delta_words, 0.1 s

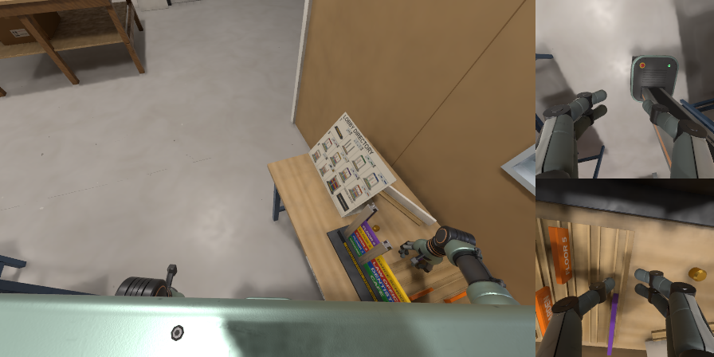R 556 855 201, 0 100 1, -49 0 87, 26, tips 0 -22 145, 12 21 146, -12 22 147. L -248 702 40, -3 100 1, 100 3 -6, 49, tips 0 34 146, 12 -32 146, -12 -32 146. Base. Camera 943, 0 83 56, 100 0 0

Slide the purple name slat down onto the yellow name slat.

R right 3 down 4 away 5 tipaway 0 open 1i500500500m500500500 L right 3 away 6 tipaway 0 open 1t500500500i500500500m500500500 B538475475
